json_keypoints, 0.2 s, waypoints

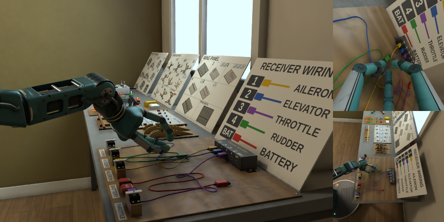R 505 134 48, 82 -14 -56, 13 -90 42, 16, tips 0 -17 152, 14 8 152, -14 8 152. Camera 176 -621 301, 40 90 -20, 91 -41 -1
{"arm": {"points": [407.2, 151.1, 114.8, 502.9, 150.2, 40.2, 507.6, 117.7, 55.3], "thumb": [0.0, -16.5, 152.0], "index": [13.8, 8.0, 152.3], "middle": [-14.4, 8.3, 152.3]}}

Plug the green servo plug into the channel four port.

{"arm": {"points": [409.3, 150.4, 114.3, 504.9, 150.6, 39.3, 509.8, 116.3, 55.2], "thumb": [0.0, -19.1, 152.0], "index": [16.4, 9.7, 152.4], "middle": [-17.0, 9.8, 152.3]}}
